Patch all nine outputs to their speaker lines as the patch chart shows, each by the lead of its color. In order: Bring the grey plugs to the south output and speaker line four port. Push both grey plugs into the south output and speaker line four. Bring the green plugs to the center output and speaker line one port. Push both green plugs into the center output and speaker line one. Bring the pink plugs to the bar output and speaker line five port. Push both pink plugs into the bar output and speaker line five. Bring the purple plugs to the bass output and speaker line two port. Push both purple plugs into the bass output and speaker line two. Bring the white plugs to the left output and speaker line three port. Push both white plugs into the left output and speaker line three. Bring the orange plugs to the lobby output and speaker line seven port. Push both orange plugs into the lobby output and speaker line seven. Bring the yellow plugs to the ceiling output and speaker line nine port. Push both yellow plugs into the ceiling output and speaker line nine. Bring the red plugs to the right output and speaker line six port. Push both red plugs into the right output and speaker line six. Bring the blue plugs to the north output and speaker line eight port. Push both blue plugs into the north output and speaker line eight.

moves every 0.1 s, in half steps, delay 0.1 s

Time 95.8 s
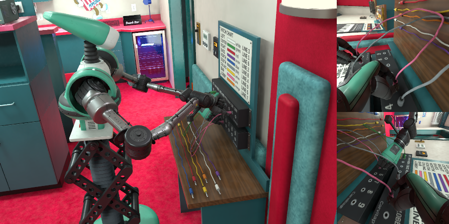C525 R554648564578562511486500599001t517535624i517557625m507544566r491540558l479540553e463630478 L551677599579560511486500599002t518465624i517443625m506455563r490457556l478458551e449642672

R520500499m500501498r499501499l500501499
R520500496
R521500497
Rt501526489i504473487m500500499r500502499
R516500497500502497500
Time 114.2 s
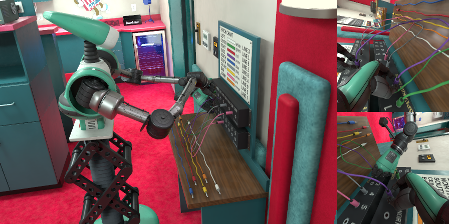C525 R547647609566575507488501599001t517536624i518558625m507545563r490543556l478541552e480631513 L544676632567574510485499599001t516464624i516442625m506455563r490457557l478458551e436636687

R510504499t500506498i500494498m500499500 Lt501484494i503515494m500500502r500500501l500501501
Rt499499500i496500499m500499501 Lt500496498i501503498m500501507r500501504l500501503
Rt499498500i499501500 Lt499505500i499495500r500501506l501503506
Rt499498500i499502500 Lt498506501i498494501m500501509r500501504l501502507
Rt500497500i500502500 Lt499506501i498493501
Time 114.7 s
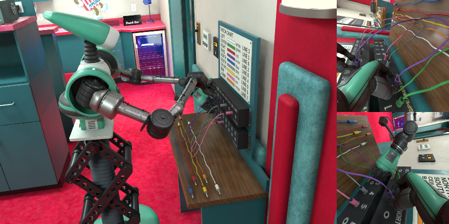C525 R548647609566575507489501599004t516533624i517561626m507544564r490543556l478541551e480631513 L545676633567573510485499599006t515468624i516438625m506457570r490459562l479461557e437636687

Rt500497500i499503500 Li498497501m500501503r500500502
Lt500501500m500499501
R497498500500500497500m500500501r500500502l500500501 L501496502500500500500i500501500l500500501
R492502499502500490500t499499500m500500502r500497503l500499504 L496500501502500493500r500500502
R486506499503498482500i499501500m500499507r500498506l500499503 L490502501503500485500
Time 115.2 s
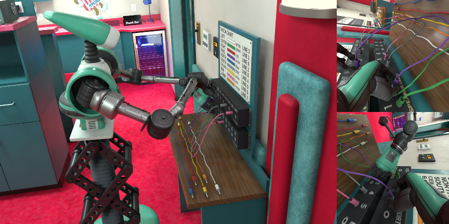C525 R548647609568573507489500599008t516531624i516564626m507544565r490542558l478541553e479632512 L545676633569571511485499599010t515471624i515435626m507456574r490459564l479461560e436637688

R482508497503496476500r500499504l501498505e485518471 L486504499503502479500
R482506497502498475500m500500504r500500503l501499504e484516472 L485506497502502477500r500501501
R487504498501498483500m500500502r500500502l501499504 L489504499501502486500
Rm500500502r500500502
Rr500500502
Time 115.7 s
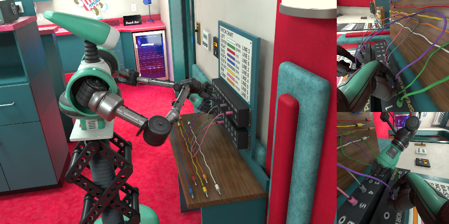C525 R545648608579560510487501599009t516530624i515565626m507543571r490540564l479539559e476635506 L542676632579561511487500599010t515471624i515436626m507456574r490460566l479461560e430638690

Rm500500502r500500502 L500502500500500500500
Rm500500502r500500502
Rt499501501i500496500 Lt500497500i500504500
Rt499503501i500494500 Lt500495500i501506500
Rt500504500i501494500 Lt500495500i501506500
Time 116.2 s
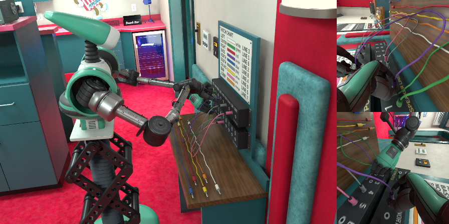C525 R545648609579560510487501599007t515531625i515562626m507543574r490540566l479539559e476636506 L542677632579561511487500599006t515469624i515439626m507456574r490460566l479461560e430638690

Rt500506500i501493500 Lt500495500i501507500
Rt500506500i500498500 Lt500499500i500502500
Rt500501500i500496499 Lt501488497i502513496m500500499r500500499l500500499
Rt501511496i502487495m500500499r500500499l500500499 Lt502477492i504524490m500500497r500500497l500500497
Rt502521491i504476490m500500497r500500497l500500497 Lt503469487i506531485l501500497
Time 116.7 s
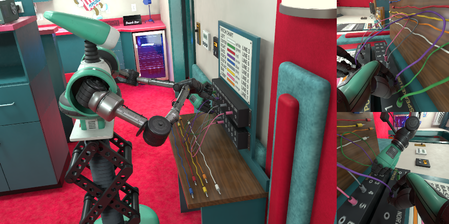C525 R545648609579560510487501599002t515534625i516558626m507543574r490540566l479539559e476636506 L542677632579561511487500599002t515465625i516442626m507456573r490460565l479461559e430638690

Rt503528487i506471485l501500497 Lm500500497r500500497
R506498500i504472486m500500497r500500497 L506498500m500500497r500500497l501499497
R510498502501502502500i502471485m500500497r500500497l501501498 L511498501502500499500m500500497
R517496501t504526489i504472486m500500497l501500498 L515498503m500500497r499500497
R521496500500500500500m500500497r500500497l500500498 L520500504m500500497r499500497l500500498
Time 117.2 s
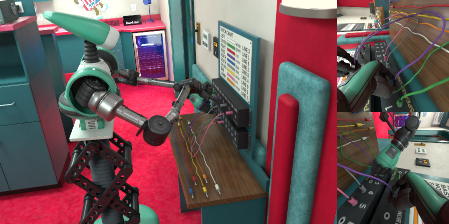C525 R546648609578561510487500599000t515536624i517557626m507543569r490540561l479539555e476635507 L543677632579560511487499599000t515465625i516442626m507456568r490460560l479460555e431638689

R526496499m500500497r500500497l500500498 L524500506
R528498499 L525498508m500500497r500499497l500500498
R530498498m500500497r500501497l500501498 L526498506
R533500498 L528502508
R533500498 L525502508m500499498r500499499l500499499
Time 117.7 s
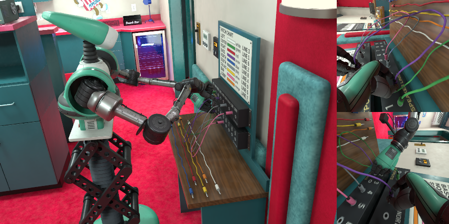C525 R547648609578562511486500599000t518535624i517556625m507543565r491541557l479540552e477634508 L545676633579560511487499599000t516464625i516442626m507456564r490459557l479460552e433638688

R529500496m500501498r499501499l500501499 L522500504
hold
Lr500498499l500499499
R511500498m500501499r500501499l500501499 L510500502
R504500499 L504500499
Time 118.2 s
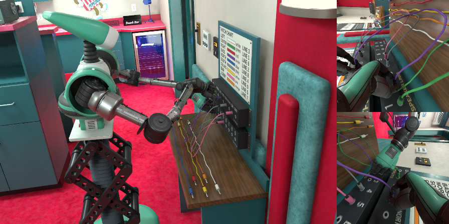C525 R549648609578561510486500599000t518535624i517556625m507545563r490542556l478541551e478634509 L546676633579560511487499599001t516464625i516442626m507455563r490457556l478458551e433638688

R502500499 L502500499
R500498500 L499500498
R504498499 L502500499
L507500499
R506498498
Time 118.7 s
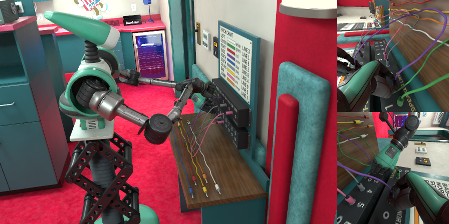C525 R548648609578561510487500599001t517535624i517556625m507545562r490542556l478542550e477634508 L546677633579560511487499599001t515465625i516442626m507455563r490457556l478458551e433638688

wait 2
Rt501515495i502486494 Lt503474489i505527487m500500501r499501501l500500501
Rt499500500i500499500 Lt501487495i502514494m500500503r500502504l500500503
Rt500499500i500501500 Lt500502499i500498499m500503507r500502507l501502507
Rt500499500i500501500 Lt500507500i499492500m500501509r500502508l501502504
Rt500498500i500501500 Lt500507500i499491500l500501503
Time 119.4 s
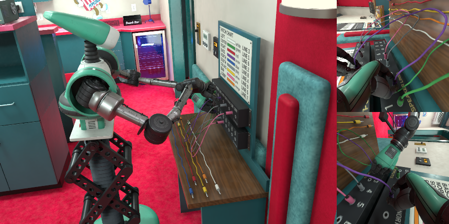C525 R549648609579561510487500599004t517533624i516559626m507545562r490542556l478542550e477634508 L546677633579560511487499599004t515468624i516440625m507457570r490459562l478460556e433638688

R503500500t500497500i500502500 Lt500507500i499492500m499500505r500501503l500500502
Rt499494500i499507499m500499504r500500503l500499503 Lt500503500i500497500m499500502r500500502
Rt499496500i499508499r500499503
Rt498498500i499505500m500499508r500498507l501498506 Lt500499500i500501500l501500501
Rm499500505r500500504l500499503
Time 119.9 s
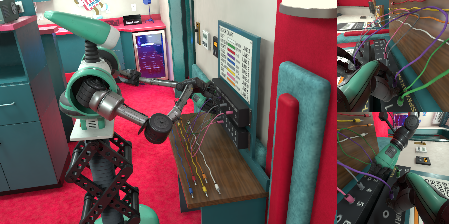C525 R549648609579561510487500599012t516528624i515567625m507544567r490541559l478541554e477634509 L546677633579560511487499599013t515473624i515433626m506456574r490460566l478460558e433638688

Rt499500500r500499503l501498504
Rm500500502r500500502l501499503 Ll500501501
R497496500m500500502 L497498500
R494494500m500500502r500500502l500500502 L494492500
R487486498m500500502r500500502 L486482499
R476478497m500500502 L473472497
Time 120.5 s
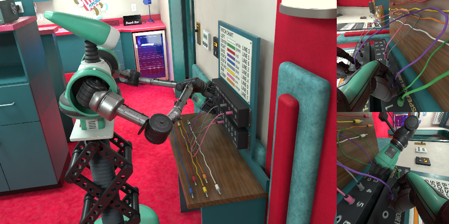C525 R548647609579561510487500599012t515528624i515567626m506544572r490541564l479539559e477634508 L546676633579560511487499599012t515472624i515434625m506456574r490460566l478461559e432638689

R458470494m500500502 L458460497
R440466491 L444446493
R430470484501504502500r500499501 L431436491
R431480472500508503500 L423428490
R444490456500514503500 L421430491500498500500
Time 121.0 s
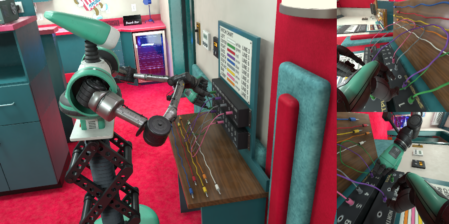C525 R535640606579561509489500599012t515528624i515566626m506544574r490540566l478539559e475635502 L531662631579560511487499599012t515472624i515434625m506456574r490460566l478461559e422631697

R465502438500524503500 L429440495500494500500
R484514424501530504500 L444456503500486503500
R499522413501534504500 L462472514498478504500
R507524410501538504500 L480488523497472503500
R508524411501538504500 L494502529497466503500
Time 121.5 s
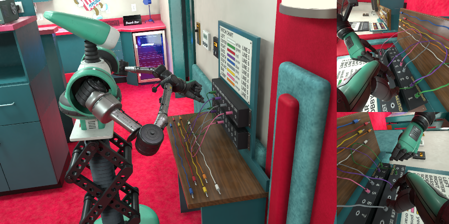C525 R528642587577564491513499599012t515528624i515566626m506544574r490540566l479539559e466638490 L516650632577561520475500597012t515472624i515434625m506456574r490460566l478461559e413625702

R508524411501538504500 L500508534498462504500e499514496
R508524408500538506500 L502510536498462504500
R508524408498538504500 L502510536498462504500
R508524408500538503500 L502510536497460505500
R508524408501538504500 L502510536498460504500
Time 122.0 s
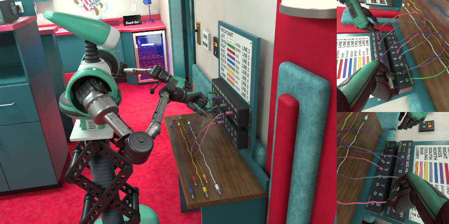C525 R530649562566567466546499589012t515528624i515566626m506544574r490540566l479539559e457638479 L516652642564564543444501583012t515472624i515434625m506456574r490460566l478461559e414630700

R508524408501538504500 L502510536498462504500
R507526410501536504500 L503512534498462504500
R506530413501536504500e475484471 L503512534498462504500
R504536412500536503500 L500514534498462504500
R498546418500534503500 L499522533498462504500
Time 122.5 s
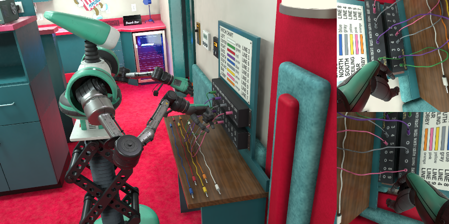C525 R531657536549570448573500568012t515528624i515566626m506544574r490540566l479539559e449635471 L515655652543567560418501558012t515472624i515434625m506456574r490460566l478461559e417637695

R490558421498534501500 L492538528500462503500
R484568424498532501500 L481554521498462501500
R481574426498530501500 L473574515498460501500
R481576429500530500500 L469588511501460502500
R486574438500530500500 L472594508501464502500
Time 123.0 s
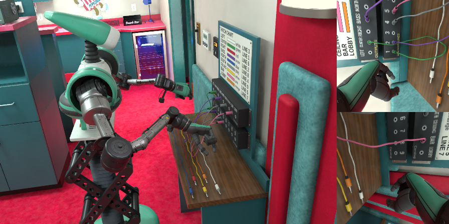C525 R527674515530570436590501543012t515528624i515566626m506544574r490540566l479539559e441634466 L510670659518569570403500525012t515472624i515434625m506456574r490460566l478461559e417647688

R495572449500528500500 L481592506501466502500
R509568468500526500500 L497584503501470502500
R522564489498522501500 L517574498502474499500
R531556502497520500500 L529562496500480500500e532526457
R532548509499516498500e528538545 L533550495500484500500e535518461
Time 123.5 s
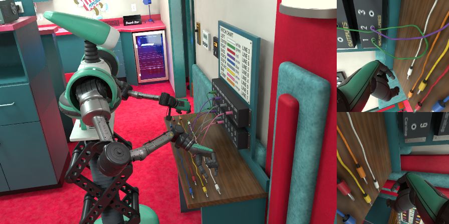C525 R528693505514570430598501521012t515528624i515566626m506544574r490540566l479539559e442644473 L509692661498569573400500497012t515472624i515434625m506456574r490460566l478461559e420657676

R526536512502512499500 L529538496500488500500
R518522508502508499500 L521524497500492500500
R510512505 L511512498
L503504500
hold
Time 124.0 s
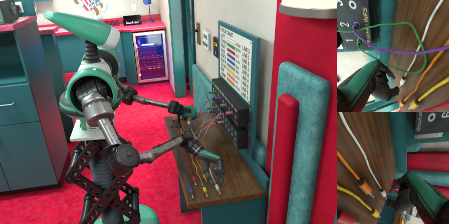C525 R533700507508570429599501512012t515528624i515566626m506544574r490540566l479539559e445648479 L514699660491569572401500488012t515472624i515434625m506456574r490460566l478461559e425659671

hold
R500500500 L500500500
R500504500 L502504499500498500500
R503510500498500501500 L504510499499498498500
R504516499 L506514500499498498500
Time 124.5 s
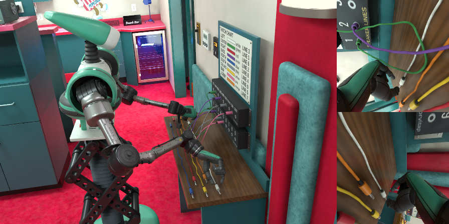C525 R533701507508570429599501512012t515528624i515566626m506544574r490540566l479539559e446649480 L515700660491569572401500488012t515472624i515434625m506456574r490460566l478461559e425659670

R504520499 L504520502
R502522499 L503522500
R500520500 L500520500
R497516500 L498516501
R496510501 L497510500
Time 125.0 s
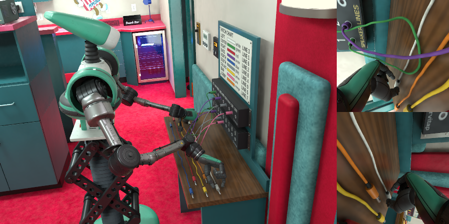C525 R534706507508570429599501512012t515528624i515566626m506544574r490540566l479539559e445650481 L515705660491569572401500487012t515472624i515434625m506456574r490460566l478461559e425660669

R494506500 L496506498
L494506500
R496506498i500498499 L494506500500500500500
Li500502500
Rt501499500 Li501503500
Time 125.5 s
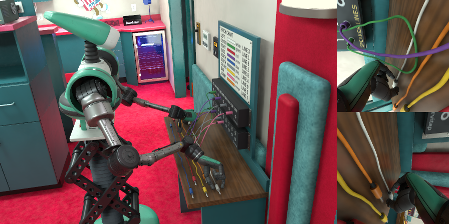C525 R533707507509570429599501512012t514528624i515567625m506544574r490540566l479539559e445650481 L515706660492569572401502487012t514471624i515432626m506456574r490460566l478461559e425660669

R497504500t501502500i500496500 Lt502499501i501505500
Rt501504500 Lt501497501i501508500
Ri501495500 Lt501496500
Rt501504500i501494500 Lt501494500i501510499
Rt501504500i501493500 Lt501494500i502512499
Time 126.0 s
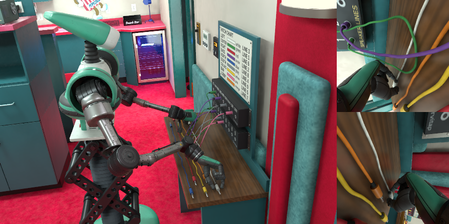C525 R533707507509570429599501512008t514531624i515566626m506544574r490540566l479539559e445650481 L515706660492569572401502487009t514469625i515434627m506456574r490460566l478461559e425660669

Rt500504500i501492499 Li502512499
Rt500504500i501491499 Lt501495500i502512499
Rt500504500i501490499 Lt500494499i502514497
Rt501500500 Lt501493498i502514496
Rt501504498i502492497r500500499 Lt501487496i503520494m501500497r500500497l501499498
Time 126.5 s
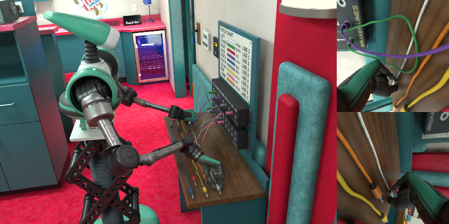C525 R533706507509570429599500513002t515535625i515561627m506544574r490540566l479539559e445650481 L515706660492569572401502487002t514464625i515439628m506456574r490460566l478461559e425660669

Rt501510496i502487495m500500497r500500497l501501498 Lt502483494i504524492
Rt502515494i503484493 Lm500500497r500500497l501499497
Rt501514495m500500497r500500497l501500497 Lm500500497r500500497
R496500498t501513496i503484494m500500497r500500497l500500498 L497502500m500500497r500500497l500500498
R497494500m500500497r500500497l500500498 L497496500m500500497r500500497l500500498
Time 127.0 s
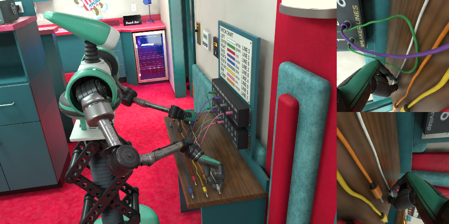C525 R533706507509570429599500512000t515537623i515560626m506544571r490540563l479539557e445650481 L515706660492569572401502487000t514463625i515440627m506456570r490460562l479460556e425660669

R499484498m500500497r500500497l500500498 L498486501
R500474500t501509498i502489497m500500497r500500497l501501498 L500474503t502485495i504521493m500500497r500499497l500499498
R500462500t500506498i500493498m500500497l500501498 L498460501t501489497i502516495m500500497l500499498
R500456500m500500497r500501498l500501498 L500456500t501491498i502514496m500500497l500499498
R502470499 L500472500m500499498r500499499
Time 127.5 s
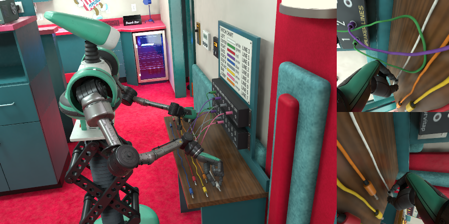C525 R533700507508570429599501513001t515535624i516559626m507544566r490540559l479540554e445648479 L514699660491569572401501487001t514465625i516442627m506456565r490459558l478459553e425659671

Rt501507498i501493498r499502499 L500490500t501489497m500499500
hold
hold
hold
hold
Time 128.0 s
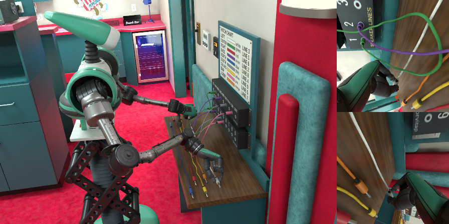C525 R533698507508570429599501512002t515535624i516559626m507544565r490542558l478541553e445648479 L515697660491569572401501487003t514466626i516443627m506455565r490458558l478459552e425659671

hold
R489498499500498500500 L489498499
R473496497500494500500 L475496498500504500500
R452494494500490500500 L452494496500508500500
R434490491500488500500 L433490492500512500500e452486542
R417488490500486500500t500508498 L414488489500516500500i502514496
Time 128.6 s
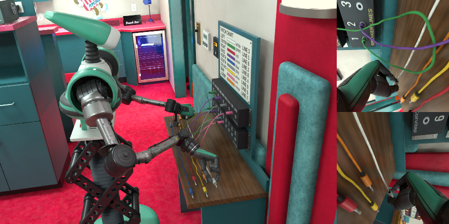C525 R526697506512570429598501518002t515535624i516559626m507544565r490542558l478541553e439644472 L507696659494569572400501491003t515466626i516443627m506455565r490458558l478459552e418658676

R408486492500482500500t500509497i501491497r500501499e457438442 L409486489501518502500t501486496i502516495
R420482505498478501500t500511497i502490497m500501499l500501499e468438451 L422480486501520502500t501485495i502517494m500500499r499499499
R440474523498476501500t500512496i502488496m500501498 L445474482501524502500t502483495i503518494m500500498l500500499
R467468544500472500500t501513496i502487496r500501499l500501499 L475468477500530503500t502481494i503519493
R491462563500468500500t501514495i502485495 L502460475498534501500t502480493i503521492r500499499
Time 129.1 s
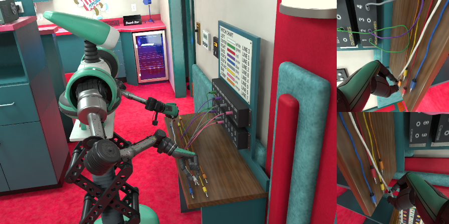C525 R507691508526569433593501537001t515536624i516559626m507545564r490542557l478542552e432631461 L489691655509569572401500512002t514466625i517443627m506455564r490458557l478459552e405649688

R506456577498464501500t501512496i502487496l500500499 L522454473500536500500t502482494i502519493l500499499
R512452585500464500500t501511496i502489496r500500499 L529452472500536500500t502484495i503517494
R515452585500464500500t501509497i502491497 L532450473500538500500t502485496i503516495
R517450583501462502500t501511496i502489496 L533450474498538501500t502484495i502517494
R517440575501462502500t501512496i502488496 L533448480498538501500t502483494i502519493
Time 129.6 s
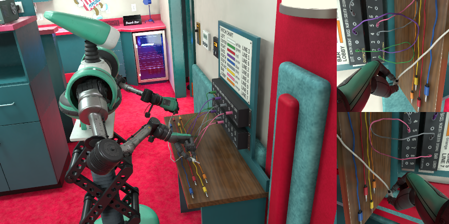C525 R510679530546569445576501565001t515536624i516559626m507545563r490543556l478542551e436634464 L496678647532569565410500544002t514466625i517443627m506455563r490457556l478458551e408642694

R518430567500462500500t502514495i502486495 L535444486497538500500t503481494i503521493
R517418554500462500500 L536442496497540500500t503480494
R517408544503462500500 L535440501498540501500
R516404539503464500500 L535438504498538501500
R518408540500464500500 L536438506498538501500
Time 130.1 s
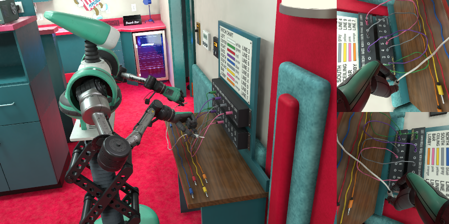C525 R515658547562569464549501587001t515536624i516559626m507545563r490543556l478542551e444629464 L506663644551570550431499573002t513466625i520444627m506455563r490457556l478458551e410627702

R518422551500466500500 L539438509498538501500
R517440565501470502500e553504531 L540438510497538503500t506480493
R517462583501474502500 L540438510497540503500
R517480596500478500500 L539438509498538501500
R514490605502478499500 L536442508497534500500
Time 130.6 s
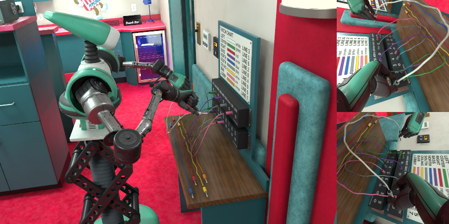C525 R520642565570570483523501597001t515536624i516559626m507545563r490543556l478542551e459632476 L516647645564571529461498592002t513466625i520444627m506455563r490457556l478458551e413617705

R512494606503478500500 L529452506497530500500t507480493
R512494606503480500500 L521464503498522501500
R513494607500480500500 L514476501498514501500
R513494607500478500500 L507488502500508500500t507482494i499518493
R515494606502478499500 Lt505486496i498513495
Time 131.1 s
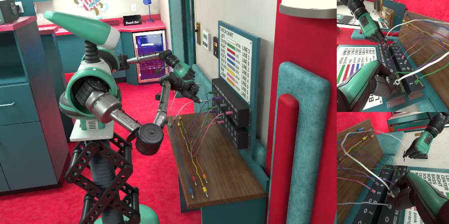C525 R524640594571570497503502600001t515536624i516559626m507545563r490543556l478542551e473636499 L523637645568572514481499598002t514466625i520444627m506455563r490457556l478458551e418617704

R518498598503482500500 Lt504488497i499512496l501501501
R525504584503484500500 Lt501488497i502512497m500500501r500501501
R535514562502488499500 Lt499487497m500500502
R544524541502492499500 Ll500500501
R542536522
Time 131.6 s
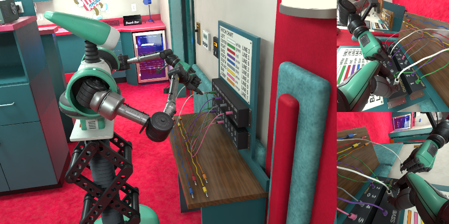C525 R531642617571570507488502599001t515536624i516559626m507545563r490543556l478542551e479634515 L523637646568572514481499598003t517468626i516444627m506455564r490458557l478459552e418617704

R535548507
R524558500
R514562498t501512496i501488496
R506564498t501508498i501492498 L505502496t499485495i502510497r500500501
R503562497t501506498i501494498r500500501l501500501 L510508494
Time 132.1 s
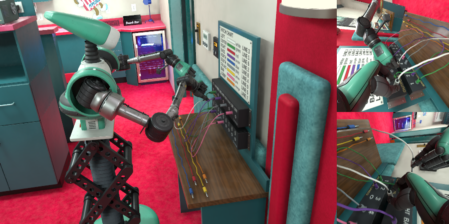C525 R538656620571570508487501599001t515536624i516559626m507545563r490543556l478542551e477639516 L523637646568572514481499598003t517468626i516445627m506455565r490458557l478459552e418618704

R500558500i501493498m500499501 L519516489
R500554500 L528524486
R500546500m500500502r500500501l500499501 L534528487
R499542498 L533528490
R500534500 L529524494t499485496
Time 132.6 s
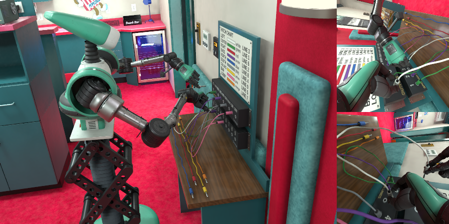C525 R538670620571570508488501599002t516535624i516560626m507545564r490543557l478541552e473644516 L530643643568572513481499598003t516468626i517445627m506455565r490458558l478459552e425624700

R499528498 L524518498
R500518500 L517512501t500486496
R500510500 L510506502t502485496
R500504500 L503502500
L500500500
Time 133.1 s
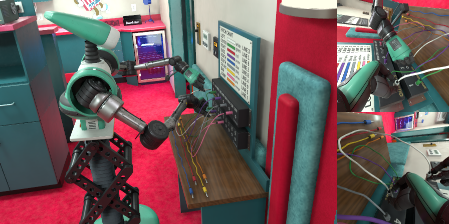C525 R538676620571570509488501599002t516535624i516560626m507545565r490543558l478541552e472645516 L535647643568572514482499598003t513468626i517445626m506455565r490458558l478459552e428626698

hold
hold
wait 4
R500498500498500501500 L500500500500498500500t504485496i501509497
R503498500500498503500 L503498500498496501500
R506498500500498506500 L506498500498494501500
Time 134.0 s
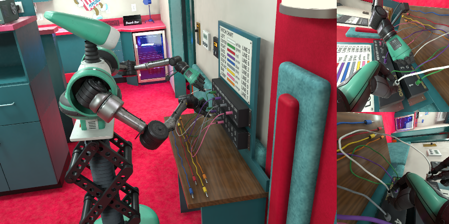C525 R538676620571570508487501599002t516535624i516560626m507545565r490543558l478541552e472645516 L535647643568572514480499598003t514468626i517445626m506455565r490458558l478459552e428626698

R510498499500498506500 L508498501498494501500
R511498501 L508498501500496500500
R510500499500498503500 L510498499
R508498501t499507498 L510498499
R510498502 L511498501
